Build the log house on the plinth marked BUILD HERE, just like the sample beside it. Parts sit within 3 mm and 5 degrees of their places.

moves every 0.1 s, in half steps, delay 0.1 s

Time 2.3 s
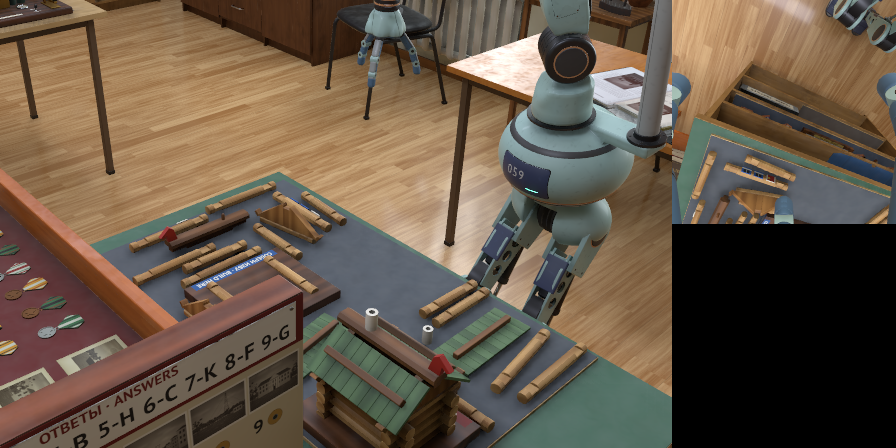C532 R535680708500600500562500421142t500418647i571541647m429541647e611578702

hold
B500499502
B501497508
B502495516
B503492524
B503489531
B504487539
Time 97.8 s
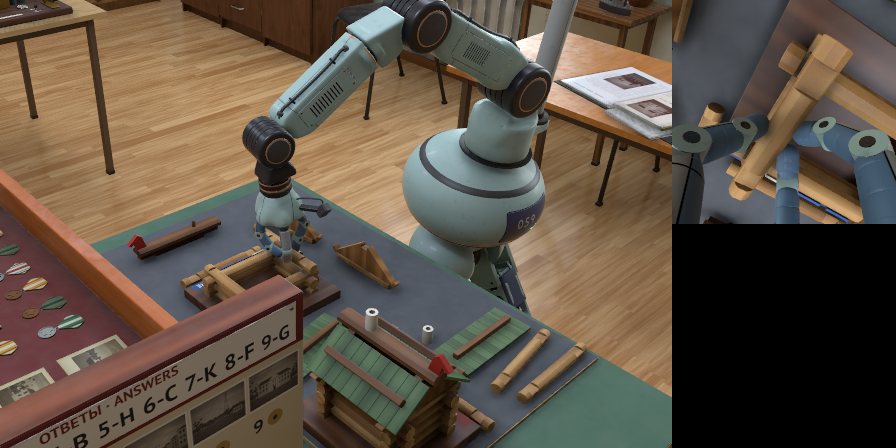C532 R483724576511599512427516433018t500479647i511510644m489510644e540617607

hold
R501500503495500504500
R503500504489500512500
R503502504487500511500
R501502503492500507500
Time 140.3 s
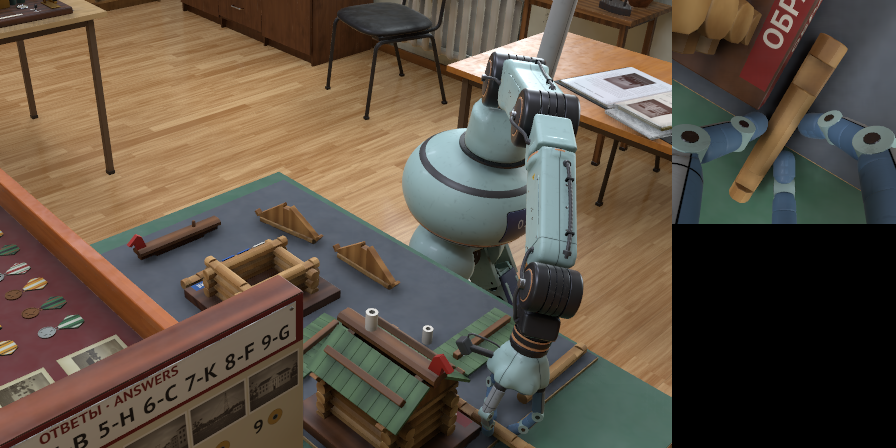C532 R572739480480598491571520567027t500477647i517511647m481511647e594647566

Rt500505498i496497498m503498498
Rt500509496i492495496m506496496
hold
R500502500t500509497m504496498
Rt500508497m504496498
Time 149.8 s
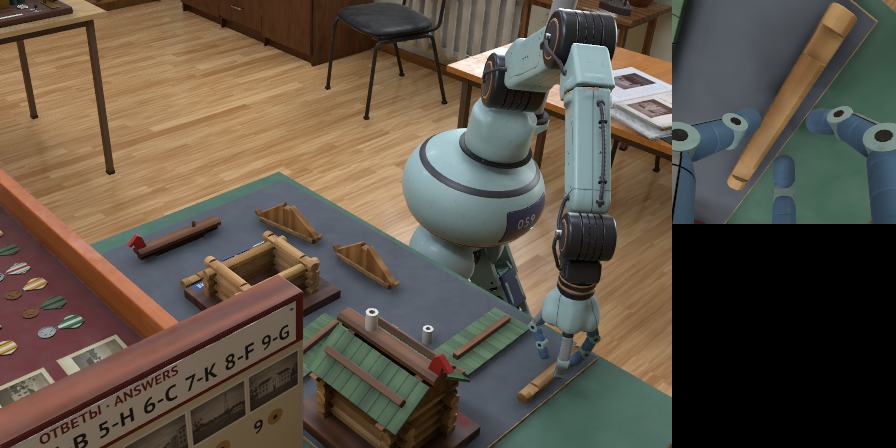C532 R603735512500600501570501429040t500472646i524514646m476514646e607618578

R499520502500500500500
R499518502
R500514500
hold
R500502500
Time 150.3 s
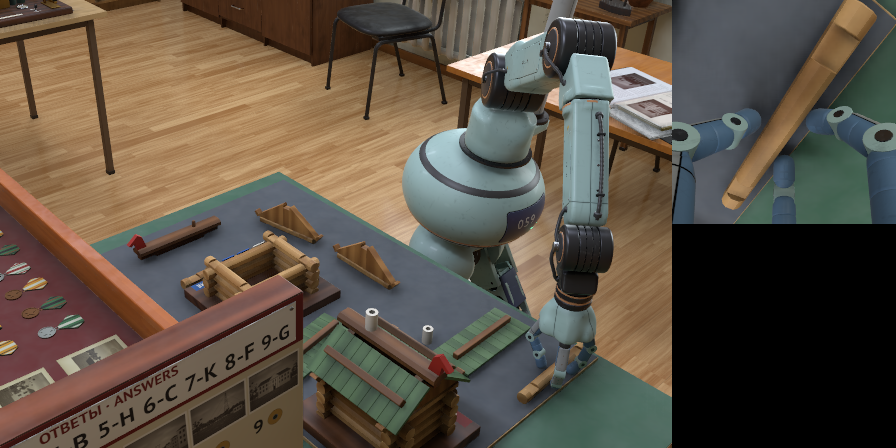C532 R603739512499600501571501429040t500472646i524514646m476514646e607620577

hold
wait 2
Rt500505500i496498500m504498500
hold
Rt500505500i496498500m504498500
Rt500505500i496498500m504497500
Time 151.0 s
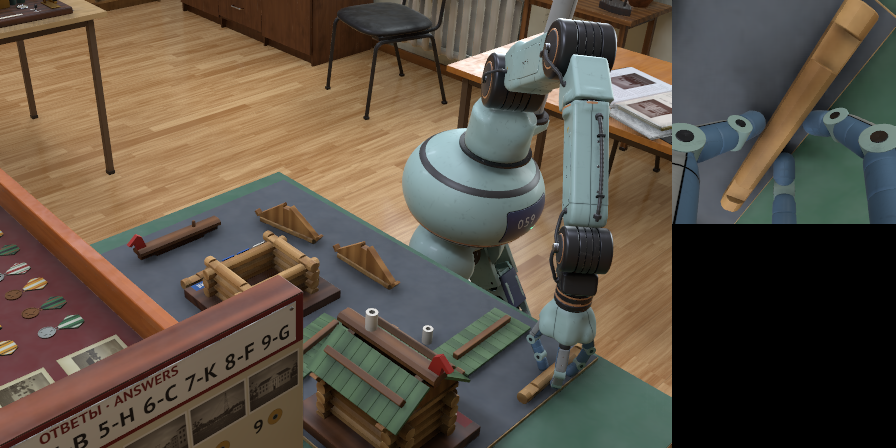C532 R603740512499600501571501429032t500476646i521512646m479512646e607620577

Rt500501500i500499500m500499500
Rt500504499i495497498m505497498
Rt500507497i491494496m509494496
Rt500510496i489493495m511493495
R497488501i492494496m508494496
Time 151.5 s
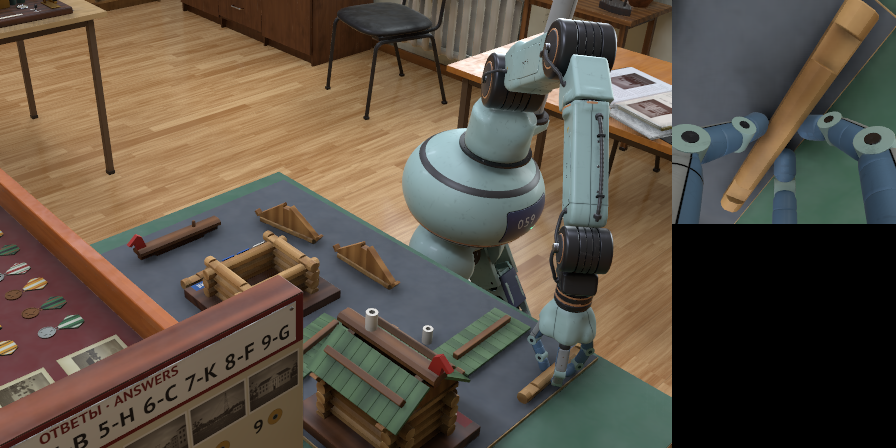C532 R603740512499600501571501429022t500478646i514510645m486510645e607620577

R492466502t500512495i495493497m506494497
R475442509i498493498m502494498
R450424516t500510496i495494497m505494497
R428418524
R410426531502502501500
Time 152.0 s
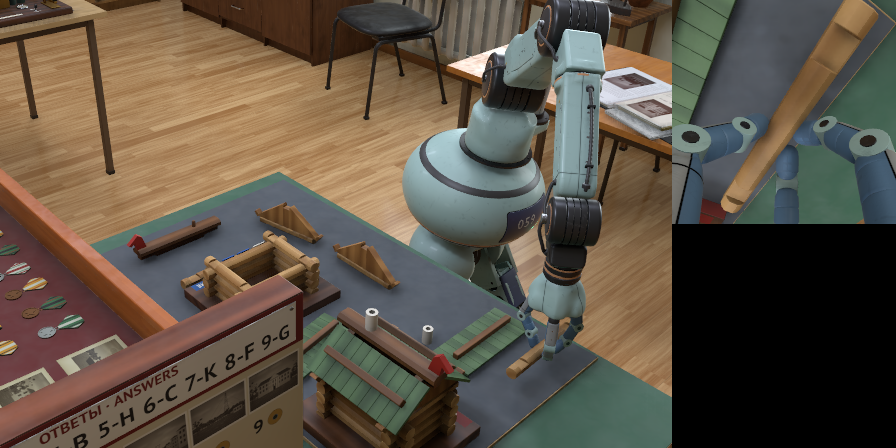C532 R592723515500600500571501429018t500479646i511510644m489510644e602609584

R401440535
R397448535
R394458536503500504500
R390464538
R389468540502502501500
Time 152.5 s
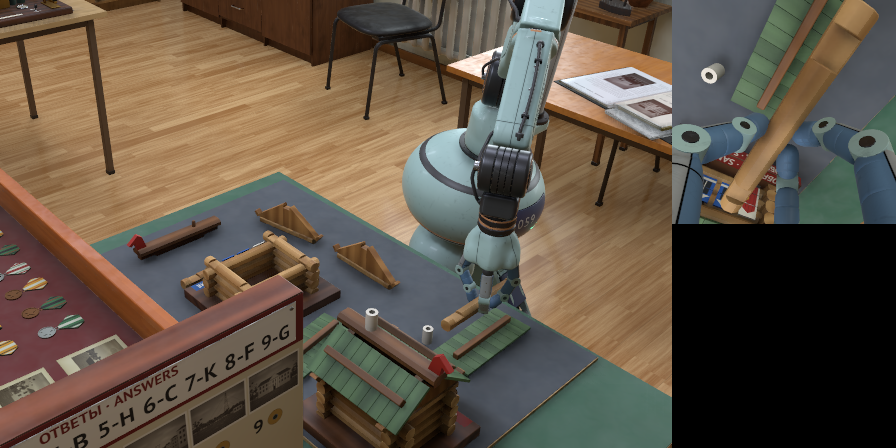C532 R564710525498600502570502429018t500478646i511510644m489510644e590600593

R389474540502502501500
R385480540
R385484540503502504500
R385488540
R384494541
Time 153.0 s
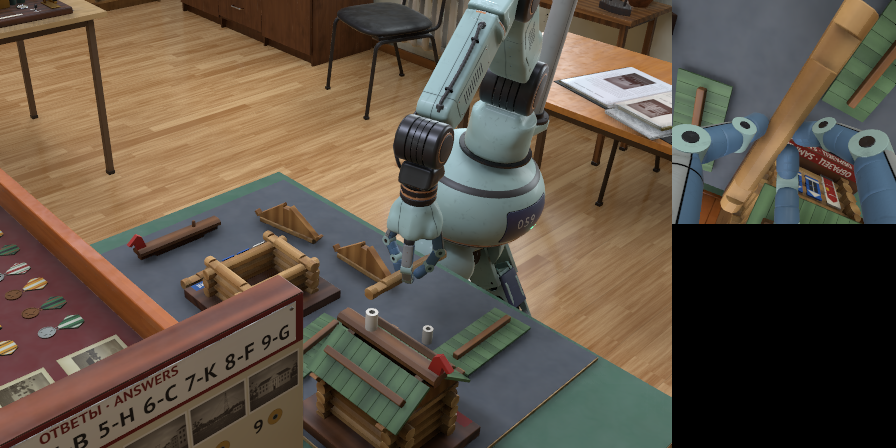C532 R532704536498600503569504427018t500478646i511510644m489510644e576599597

R384500541
R385506540
R385512540501502503500
R387520541503502504500
R392528539
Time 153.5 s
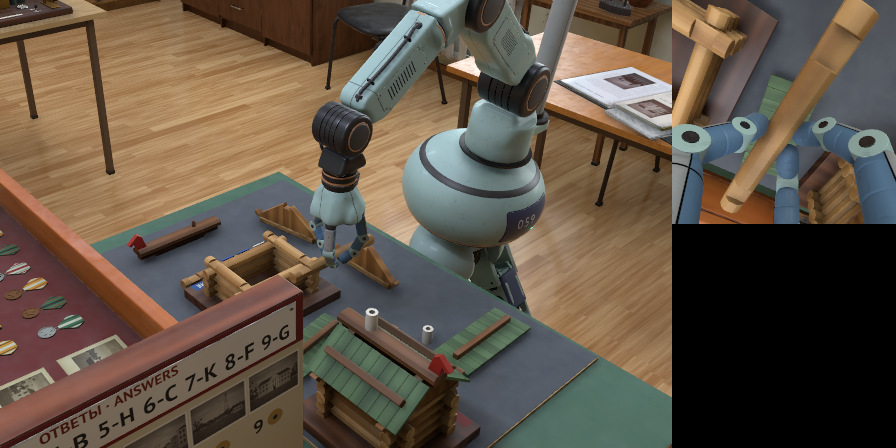C532 R500707548497600504568505427018t500478646i511510644m489510644e558607599

R398536536
R418540528
R447538519
R474526511501502503500
R492512502
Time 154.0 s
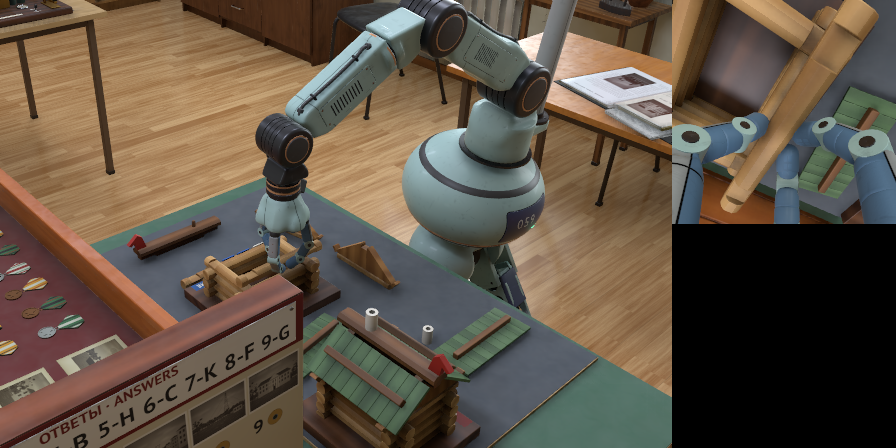C532 R482716554497600505568506427018t500478646i511510644m489510644e546617600

hold
hold
hold
R500502500
R501506503502500501500
R501510503
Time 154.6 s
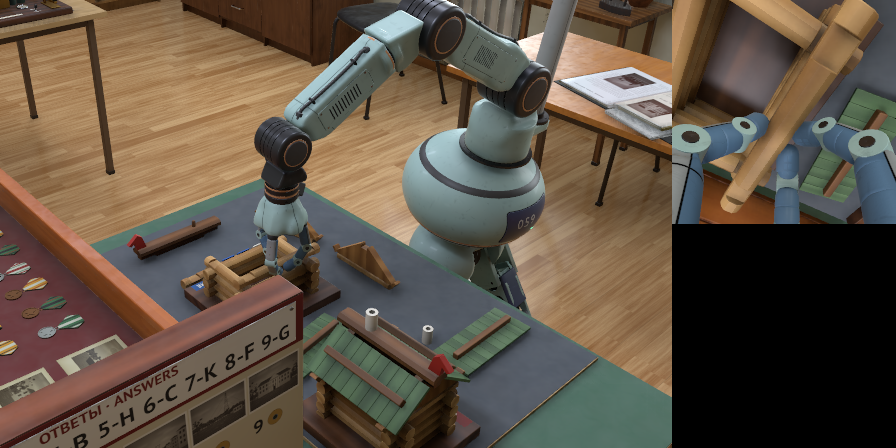C532 R481717555496600505567507426018t500478646i511510644m489510644e546618600

R500510500
R500510500
R500508500
R500508500
R500506500
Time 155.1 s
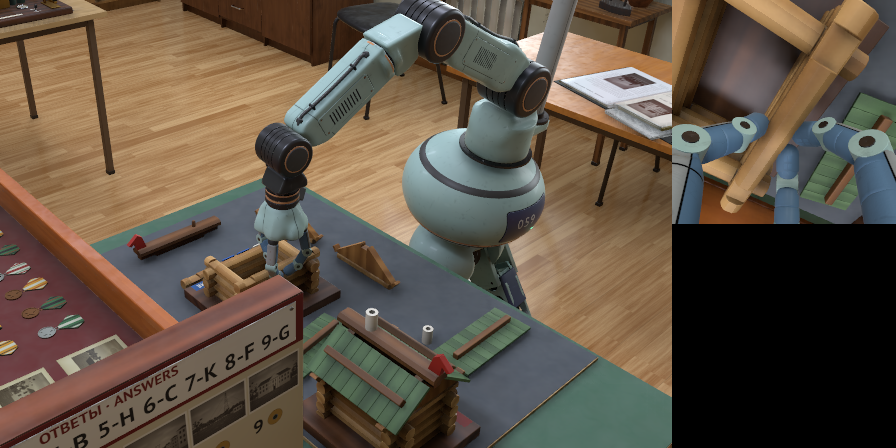C532 R481719555496600506567507426017t500478646i511510644m489510644e545619599

R500504500
hold
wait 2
Rt500506497i500496499m500497499
Rt500499499i508501502m492501502
Rt500495500i513504503m487504503
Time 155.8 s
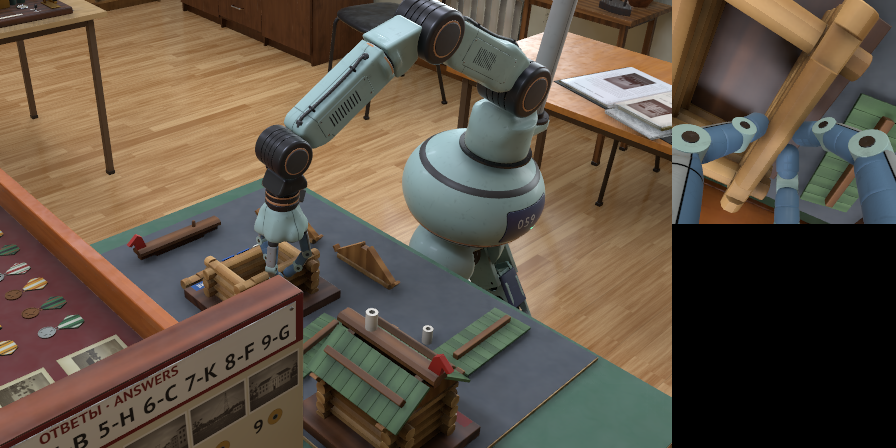C532 R482720555496600506567507426018t500478646i511510644m489510644e545619599

Rt500494500i513504503m487504503
Ri510504502m490504502
Ri504502501m496502501
Ri501500500m499500500
R500498500
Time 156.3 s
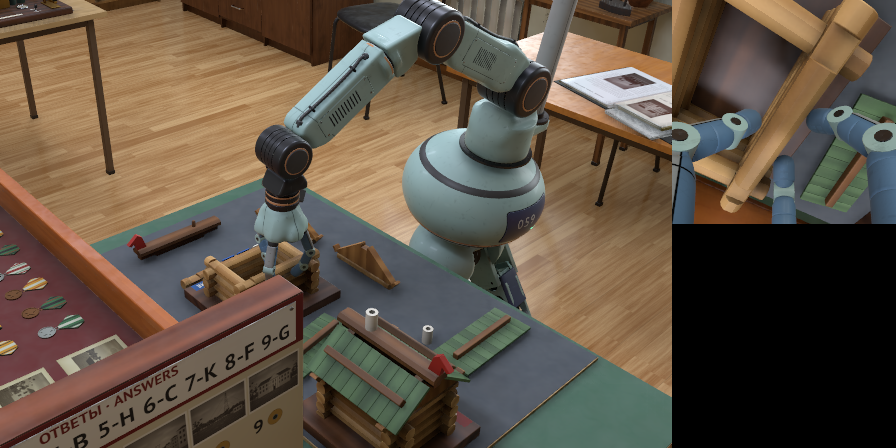C532 R481720555496600506567507426041t500472646i525514647m475514647e545619599

R501480498t500501501
R499462502t500501500
R492452511496500498500
R479452525494498494500
R456464551488498489500
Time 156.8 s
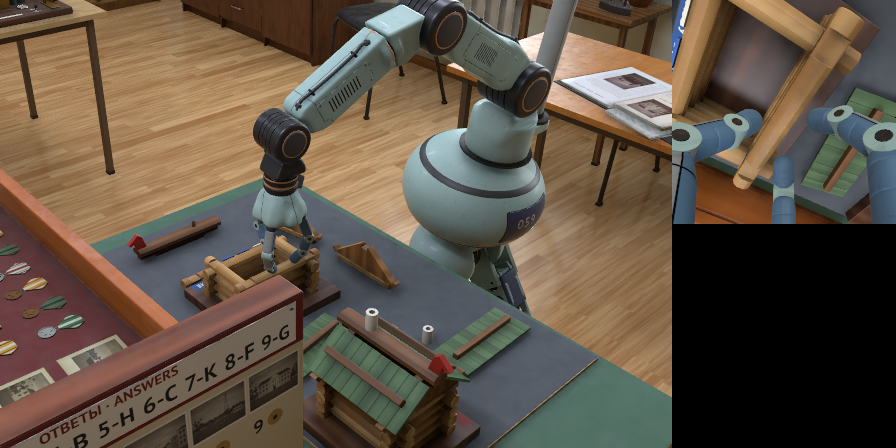C532 R480710557497600503568504427040t500473646i525514647m475514647e545614603

R437482573484500484500
R427508583481500481500
R426530585481500481500
R433548577482500483500
R440564572483500486500
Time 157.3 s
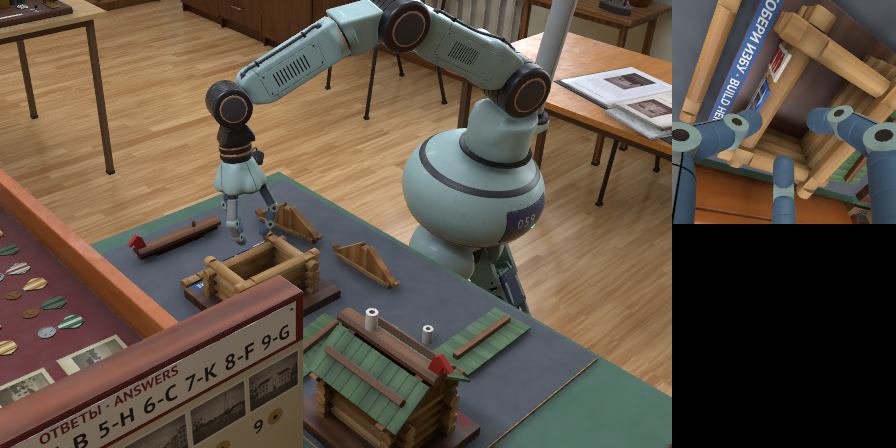C532 R462714578514598486567480428040t500473646i525514647m475514647e528623618

R450574557486500488500
R462576545489500492500
R476562528493500496500
R490542515
R496522507500500500500
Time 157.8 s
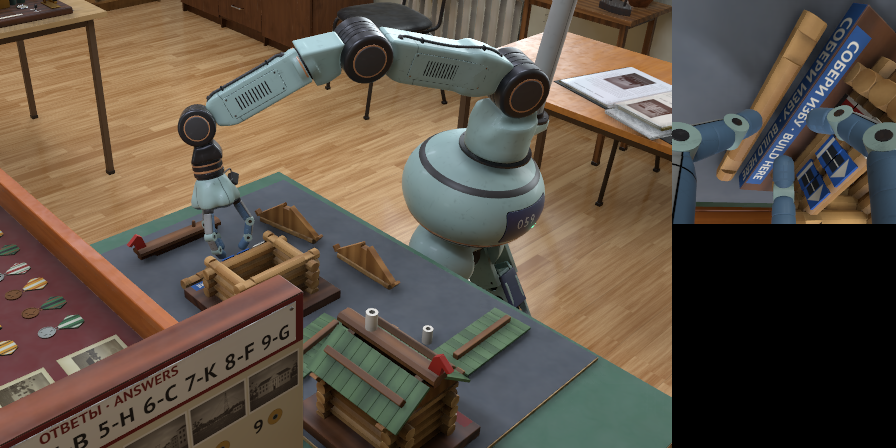C532 R453731588521595478565469431040t500473646i525514647m475514647e517640626

hold
hold
hold
R501510498i499500500m501500500
R500520496t500503499i494497498m506497498
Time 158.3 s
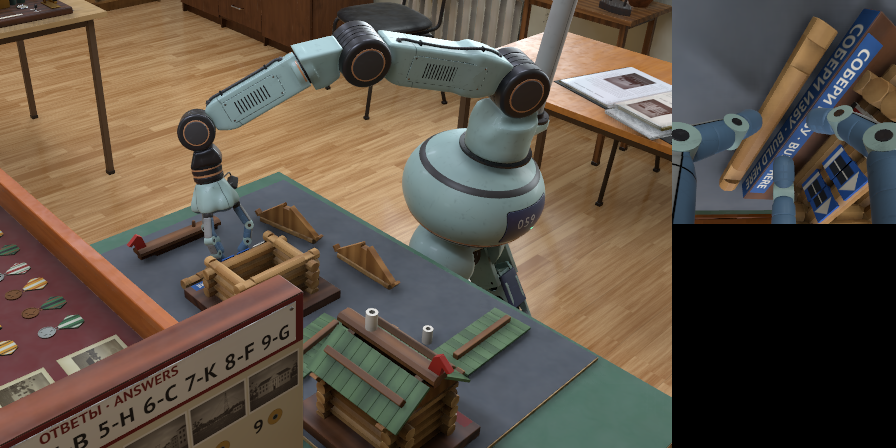C532 R453733589521595478565469431040t500473646i525514647m475514647e516641626

R500524496t500499500i499500500m501500500
R500522500t500503499i495498498m504497498
R500518500t500499501i501501501m499501501
R500512500t500503499i496498499m504498499
R500508500t500506498i492495497m508496497
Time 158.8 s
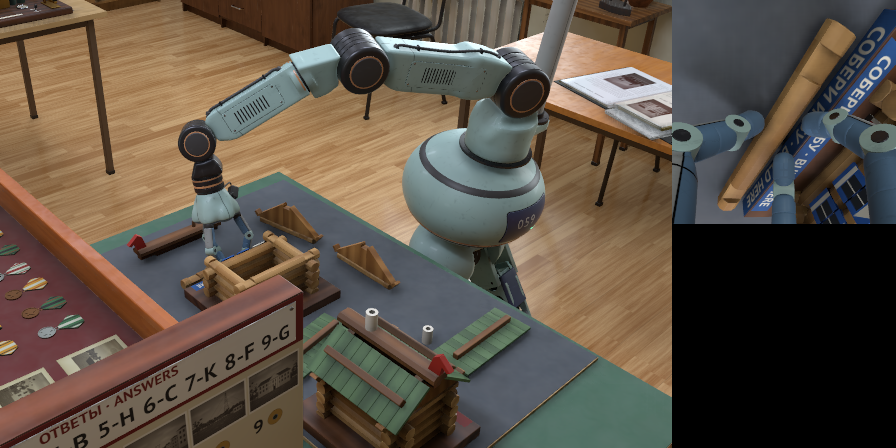C532 R453738588521595478565469431033t500474646i521512646m479512646e516645625

Rt500500501i502501501m498501501
R500502500m496502502
Rt500496502m494503503
Rm497501501
Rt500496501
Rt500503501i496498500m504498500
hold
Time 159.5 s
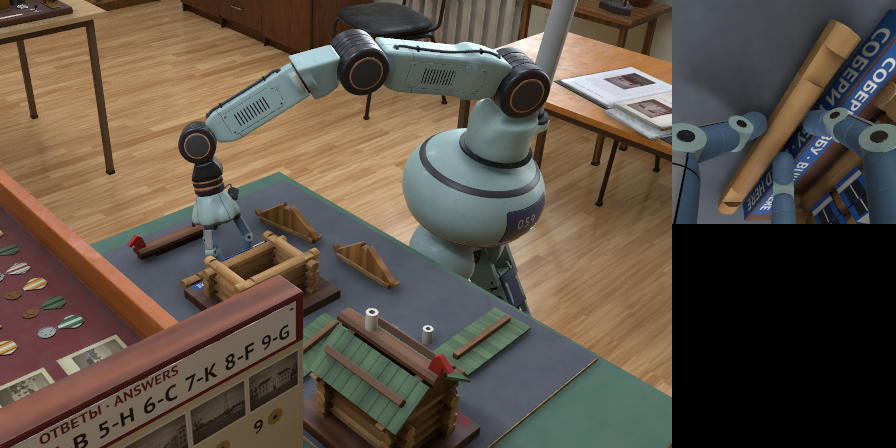C532 R453738588521595478565469431033t500476646i522512646m478512647e516645625

Rt500504500i496498500m505498500
Rt500501500i499499500m501499500
Rt500504498i496497498m505497498
Rt500507497i492495496m508495496
hold
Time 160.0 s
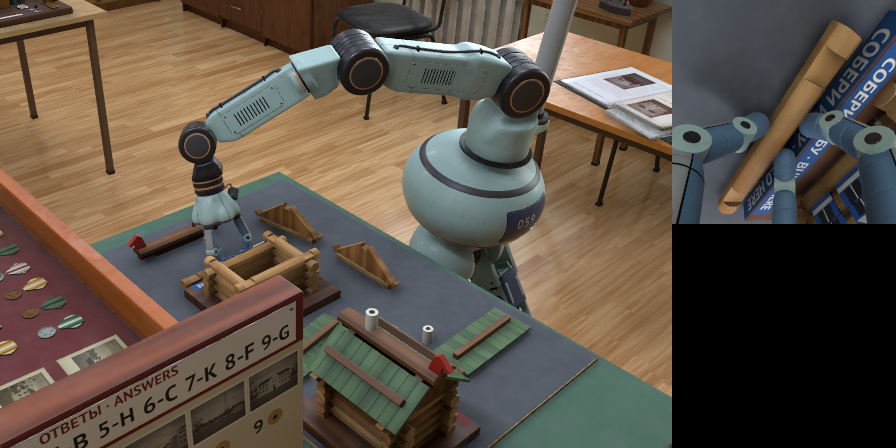C532 R453739588521595478565469431024t500479646i516511646m484511646e516645625

Rt500507498i494495497m506495497
R500502500
hold
R501504498
hold
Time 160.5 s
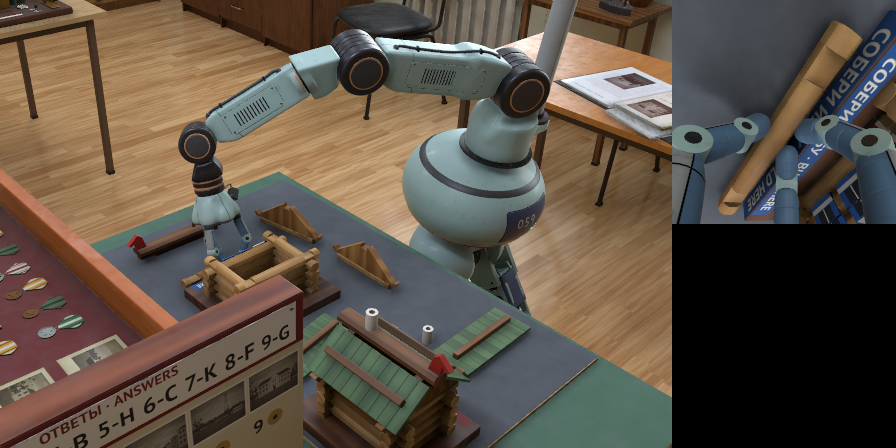C532 R453739588521595478565469431020t500480647i513510645m487510645e516645625

R501500498
R501480498
R505452496
R510420490
R519398483
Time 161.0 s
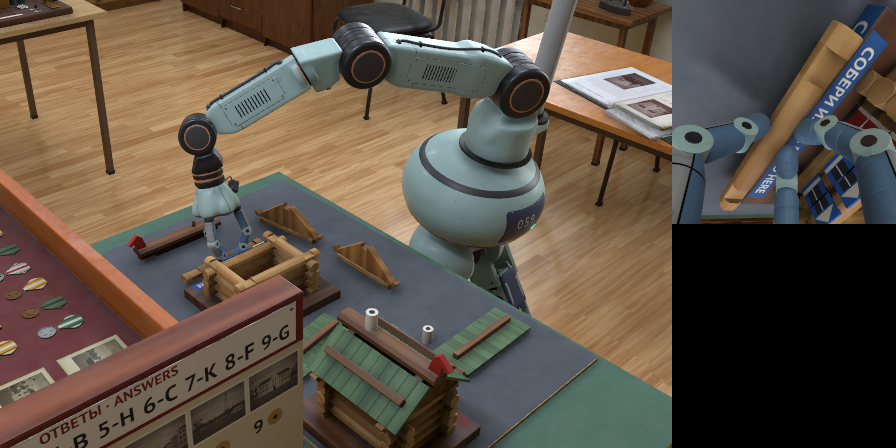C532 R454729587521595478565469430018t500480647i512510644m488510644e518638625

R531398472
R541414463
R543450459
R541486463501502498500
R531514472
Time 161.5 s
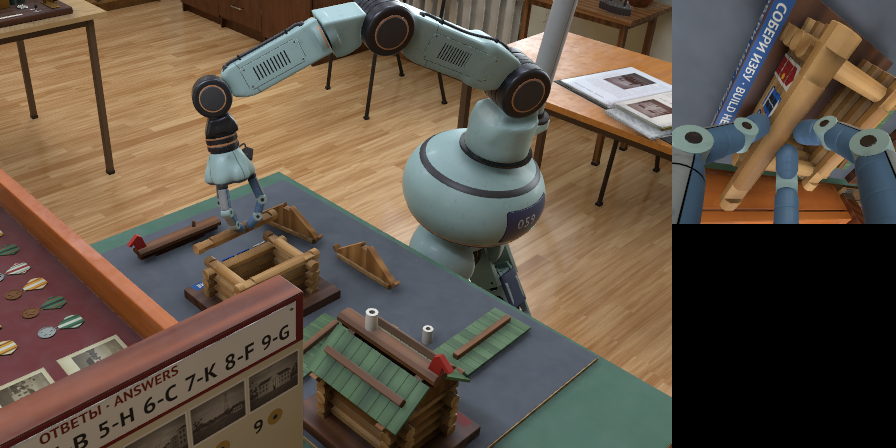C532 R464711578521595478565470430018t500480647i512510644m488510644e527622621

R518528485
R507522492
hold
hold
hold
R501502503497500501500
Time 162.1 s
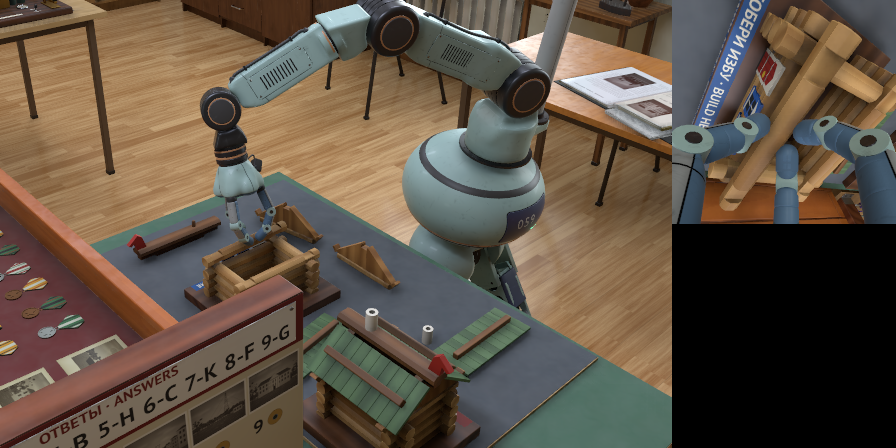C532 R466715575521595478564469430018t500479647i512510644m488510644e528623619

R500504504496500503500
R498506504496502503500
R500508500
R500510500499500502500
R500510500
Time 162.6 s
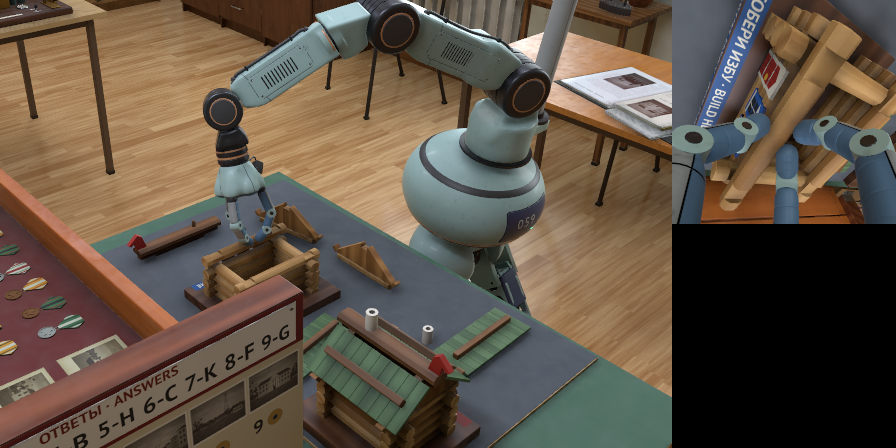C532 R466716576520595475564469430018t500480647i512510644m488510644e528622620

R500508500
R500506500
R500504500
hold
hold
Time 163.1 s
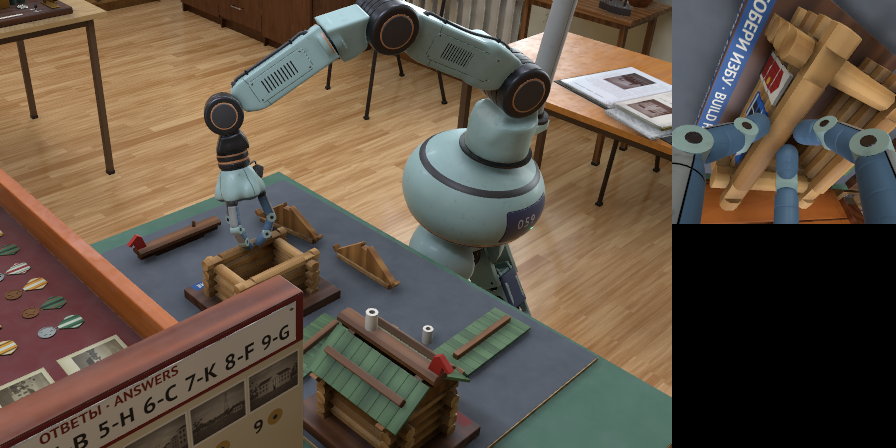C532 R466718576519595475564469430018t500480647i512510644m488510644e528622619

hold
Rt500503498i502498500m499498500
Rt500498499i507501501m493501501
Rt500494500i511504503m489504502
Rt500493500i511504502m488504502
Ri508503501
Rt500498500i503501501m497501501
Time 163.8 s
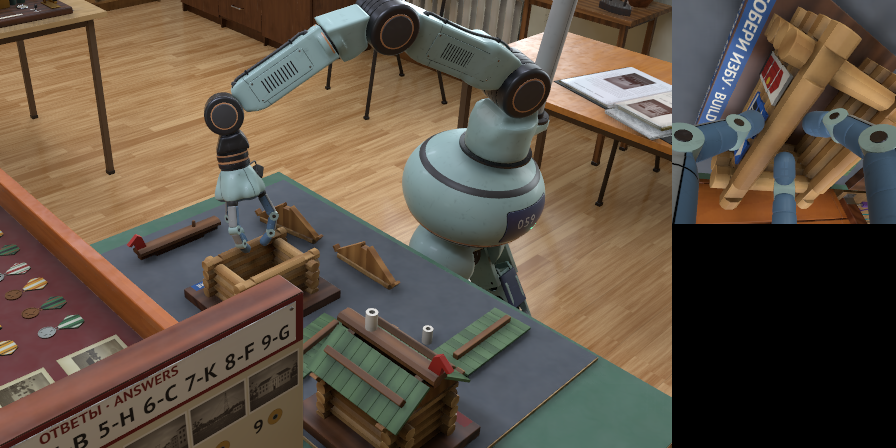C532 R466718576519595475565469430038t500472647i523513646m477513646e528622619

Ri501500500
R500496500
R500478500
R501460503501502498500
R507460517505514498500
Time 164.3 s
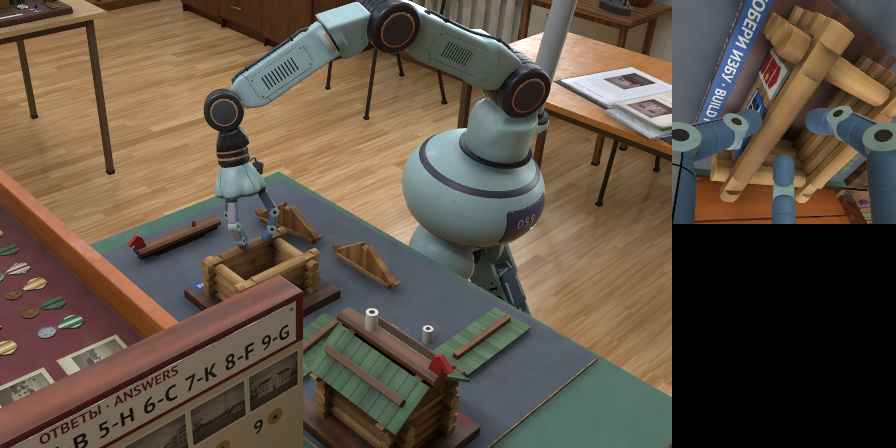C532 R466714576519595476564469430039t500472647i524513646m476513647e529620620

R513472534511528497500
R518488558518548496500
R523504579523564496500
R527514588524572497500
R528518591524576497500
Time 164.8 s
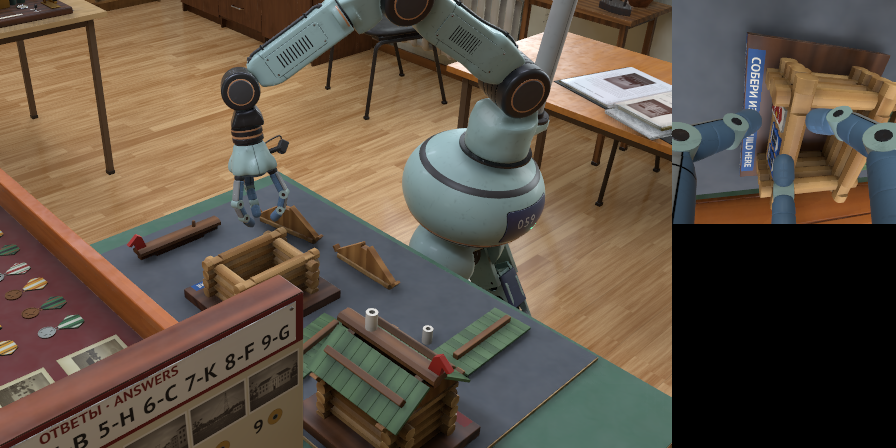C532 R472712593512598484522482404039t500472647i524513646m476513647e536607625

R528522591522576501500
R528524591521574503500
R528524591520572504500
R525524584517568507500
R519524565511552504500
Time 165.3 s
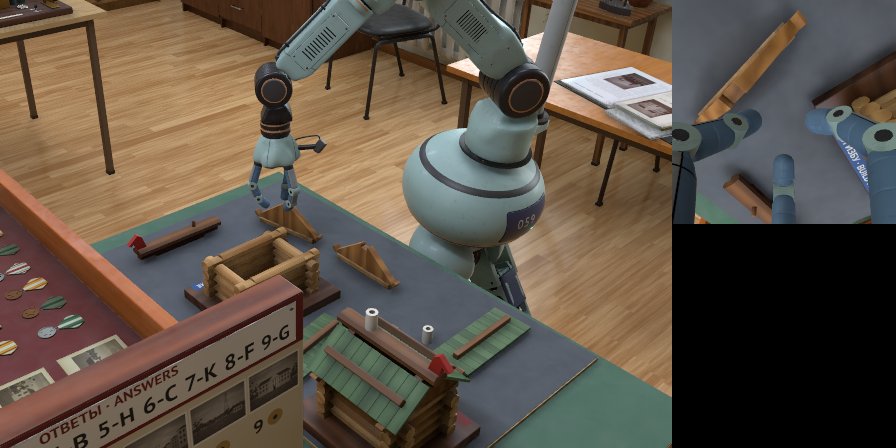C532 R479718619502600497454498411039t500472647i524513646m476513647e542598632

R514522542508532502500
R507514520505516503500
R502504505
hold
hold
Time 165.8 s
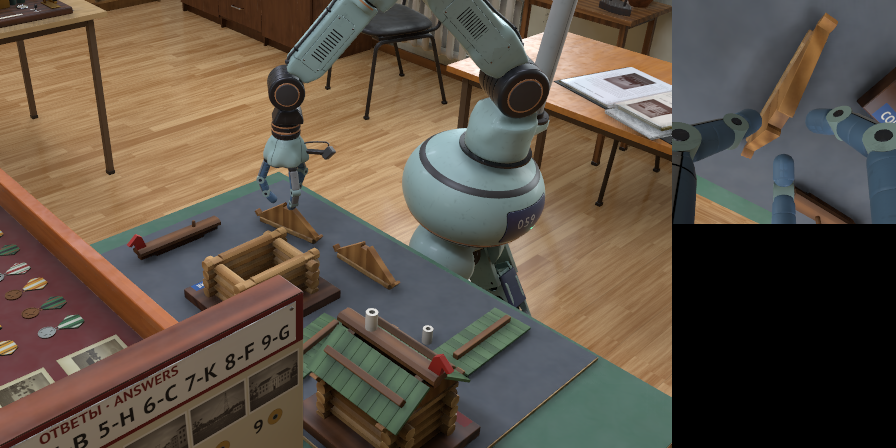C532 R481721625499600501441500419039t500472647i524513646m476513647e542598633

R500514500t500501500m501499499
R500528500501500498500t500504499i496498499m506497498
R498532499t500503500i497499500m502499500
R498530499t500503499i496498499m504498499
R500524500t500499501i501501501m499501501
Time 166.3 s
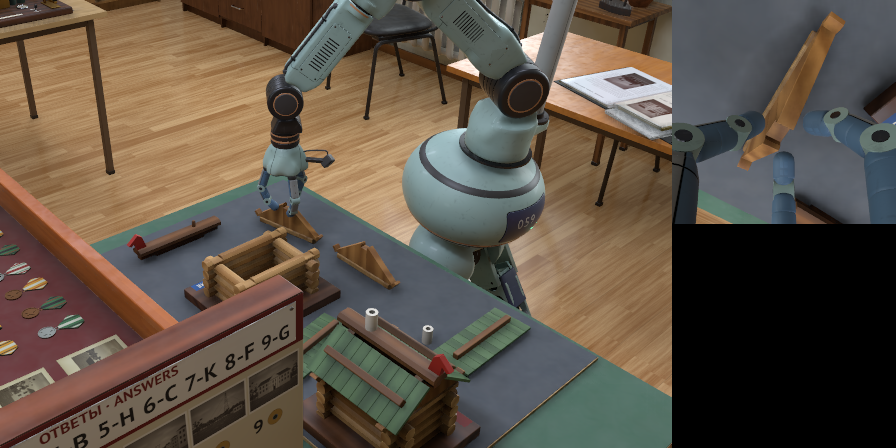C532 R481728625500600501441501419032t500475646i521512646m479512646e538601632

R502518501t500500501i500500501
R500510500
R500506500
hold
hold
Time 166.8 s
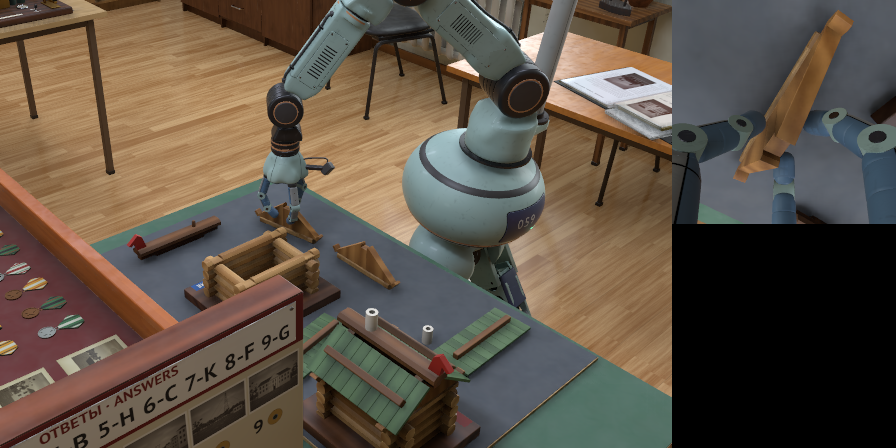C532 R481731625500600501441501419033t500475647i521512647m479512647e537603632

hold
Rt500506500i495497500m509495500
hold
Rt500506500i495497500m505497500
Rt500506499i495497499m504498499
Rt500502499i498499499
Rt500505497i494497497m507495496
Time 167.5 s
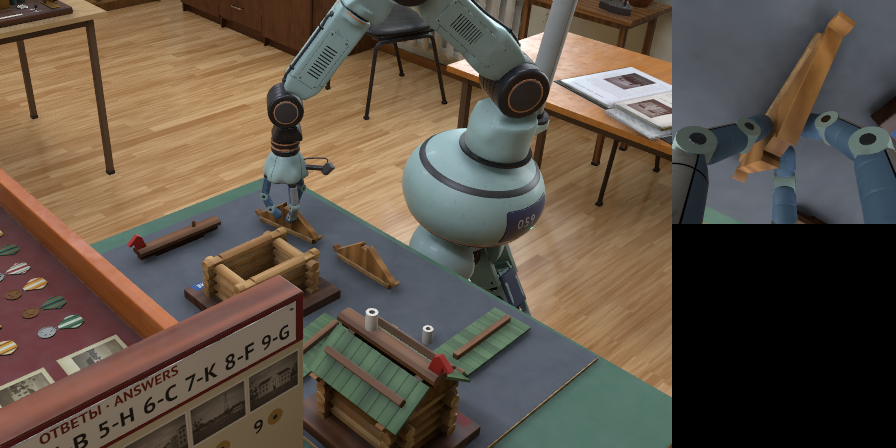C532 R481730625500600501441501419019t500482647i516509647m486509647e537603632

Rt500509496i491494495m511492494
Rt500511495i490493494m512492493
R500486496i493493496m508492495
R501464489t500512495i497494498m505492497
R503440470501504498500t500511495m502492497
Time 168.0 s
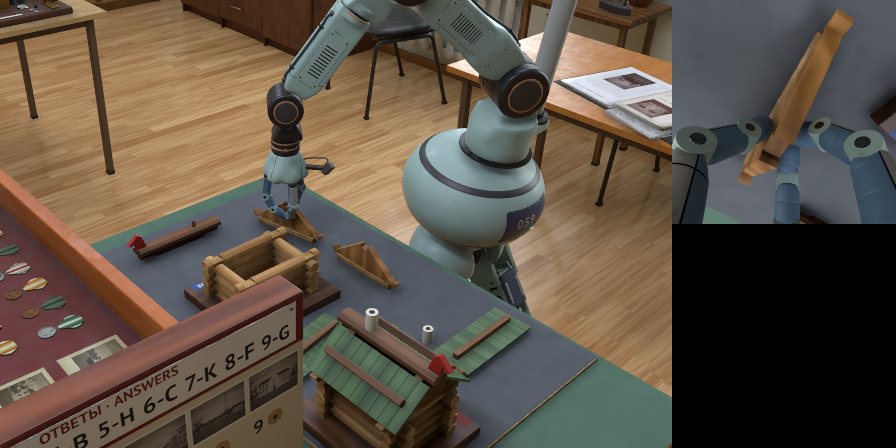C532 R481728624500600501441501419010t500482647i509507644m493508644e539601632

R503420445501508498500i499494498m502491497
R505414421502508496500
R505420407503510495500
R505430400505512496500i500494499m501490497
R507442392504512497500
